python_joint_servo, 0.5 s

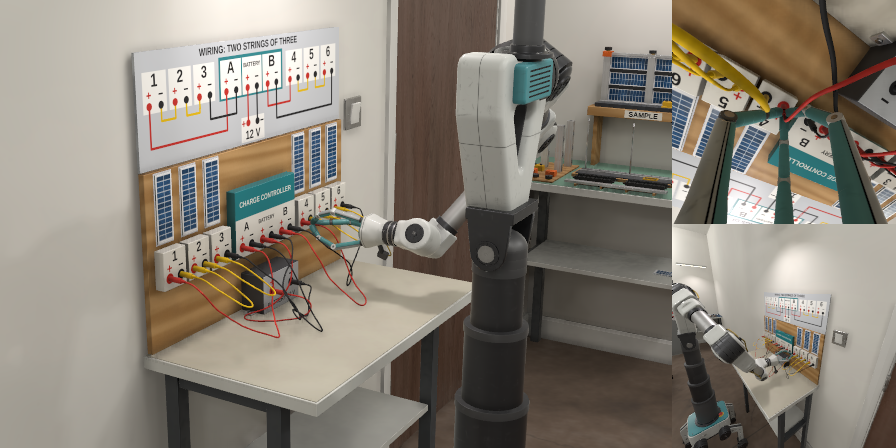R joints 34 61 -90 85 -74 -57 61, 621 -353 966, 100 1 -4, -1 100 0, 1, tips 0 -8 199, 6 5 199, -4 3 198. Torso joints 513. Base. Camera -626 1631 1631, 49 -83 -27, -86 -51 0
arm.servo_j([0.597, 1.066, -1.566, 1.479, -1.293, -0.988, 1.071])
arm.gripper.move(0.001)
arm.move_thumb(0.000, -0.008, 0.199)
arm.move_index(0.006, 0.005, 0.199)
arm.move_middle(-0.004, 0.003, 0.198)
torso.move(0.513)
base.move(0.000, 0.000, 0.000)

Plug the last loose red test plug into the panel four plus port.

arm.servo_j([0.618, 1.042, -1.556, 1.437, -1.287, -0.959, 1.079])
arm.gripper.move(0.018)
arm.move_thumb(0.000, 0.009, 0.192)
arm.move_index(-0.016, -0.010, 0.188)
arm.move_middle(0.016, -0.009, 0.188)
